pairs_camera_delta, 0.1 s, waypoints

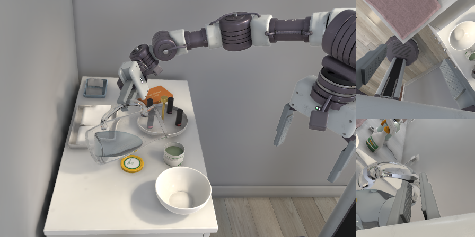R -151 -30 930, -19 70 -69, -29 -71 -64, 15. L 234 68 630, -10 79 60, -66 -50 55, 104. Camera 771, 10 -79 -60

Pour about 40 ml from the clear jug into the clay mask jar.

R: position x=+14 y=+5 z=+4 rotation rx=-1.9 ry=-0.6 rz=+1.2 grip=-15 | L: position x=+1 y=+0 z=+0 rotation rx=+0.0 ry=-0.1 rz=+0.1
